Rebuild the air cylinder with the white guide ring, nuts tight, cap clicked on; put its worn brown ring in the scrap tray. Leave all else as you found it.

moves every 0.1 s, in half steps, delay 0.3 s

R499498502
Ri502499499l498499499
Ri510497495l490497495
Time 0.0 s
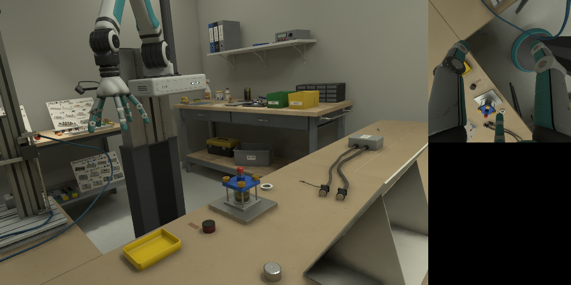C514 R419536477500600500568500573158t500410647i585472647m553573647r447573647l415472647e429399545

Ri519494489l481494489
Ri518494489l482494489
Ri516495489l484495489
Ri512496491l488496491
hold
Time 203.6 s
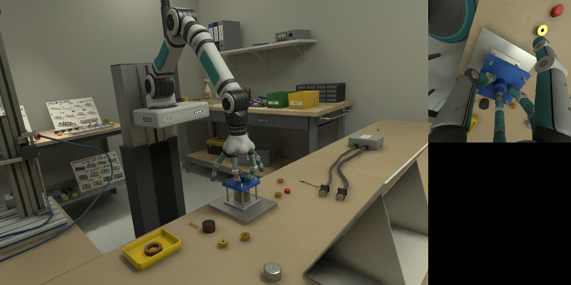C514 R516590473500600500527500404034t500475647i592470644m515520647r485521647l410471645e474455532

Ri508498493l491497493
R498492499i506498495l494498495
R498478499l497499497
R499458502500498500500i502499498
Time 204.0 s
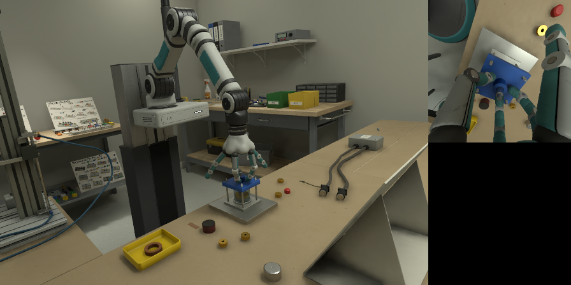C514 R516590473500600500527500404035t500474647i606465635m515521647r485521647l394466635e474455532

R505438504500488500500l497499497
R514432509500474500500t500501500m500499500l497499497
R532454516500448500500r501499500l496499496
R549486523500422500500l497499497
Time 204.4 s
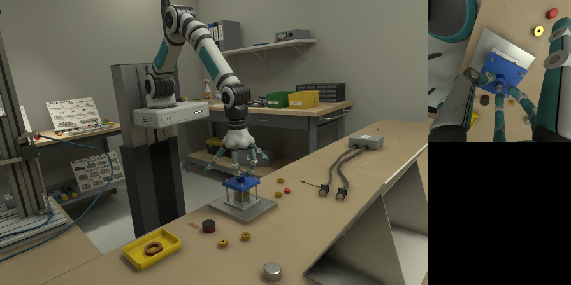C514 R516584473500600500529500404035t500474647i612463630m515521647r485521647l391464632e473452534

R559516524500408500500
R561538525500404500500
R562554527500402500500
R562562529500400500500
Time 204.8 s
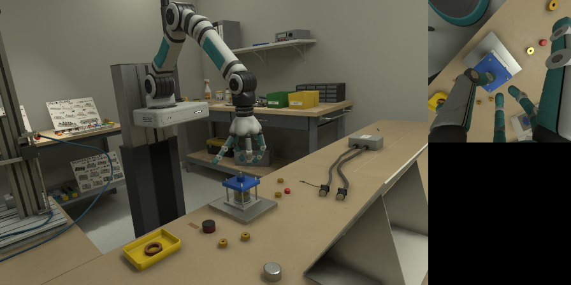C514 R524576477500600500568500427033t500475647i613463629m515520647r486520647l389464631e473449538

R561568527498400499500
R559570526499406497500
R549566523501418498500
R539558516501434498500
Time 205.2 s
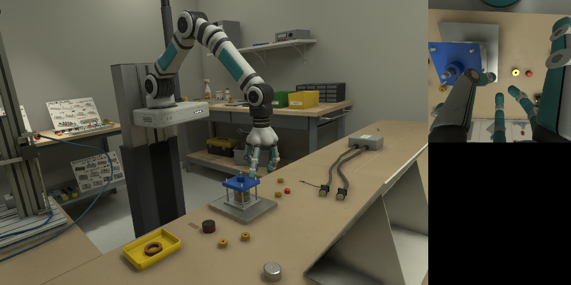C514 R538589483499600500600501492033t500475647i613463629m515520647r486520647l389464631e483457537

R527544512499454497500
R514530509498472499500
R505514504
hold
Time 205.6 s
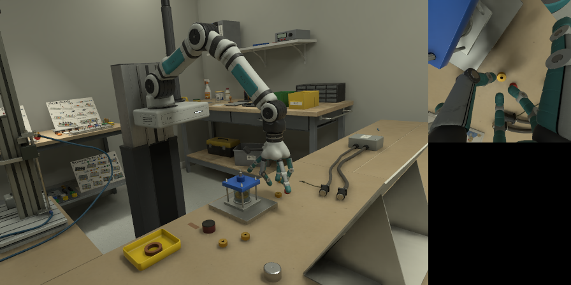C514 R549603487500600500588500547033t500475647i613463629m515520647r486520647l389464631e493469536

R498498499501500498500
hold
hold
R496514499
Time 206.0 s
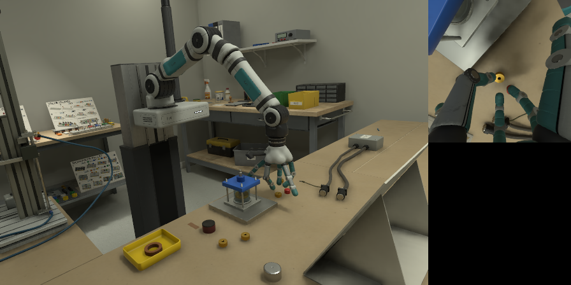C514 R550606488500600500584500555033t500475647i613463629m515520647r486520647l389464631e495472536

R496532499
R496540499
R498534499t500502500m498498500r501499500l499500499
R497520501t500505500m497496500r503496500
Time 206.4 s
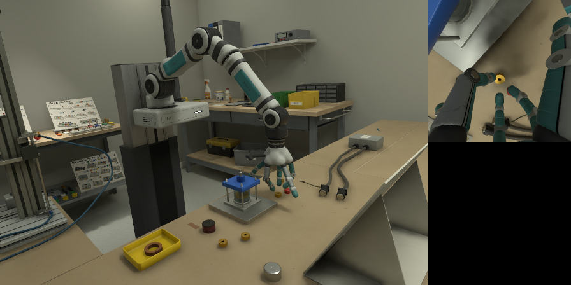C514 R550609488500600500584500555033t500475647i613463629m515520647r486520647l389464631e495473535

R497506501t500505500m497496500
Rt500506500m496495500r503496500l498499498
Rt500505500m496495500r503496500
Rt500502500m498497500r503496500
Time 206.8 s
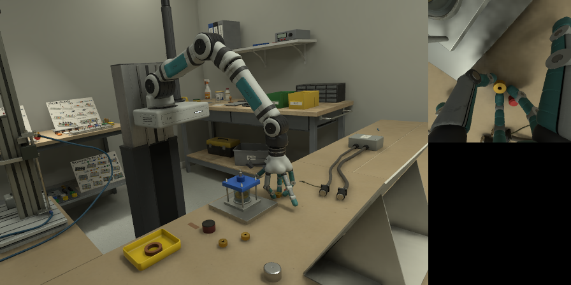C514 R550615487500600500584500555028t500478647i613463629m513518647r487518647l390464632e497478534

Rt500503498m498497498r501498499
R498496499t500507496i497501503m496495496r503496497l501500500
R498480499t500510494i494502505m494493495r505494495l504501504
R496456500500498500500i494502505l507502506
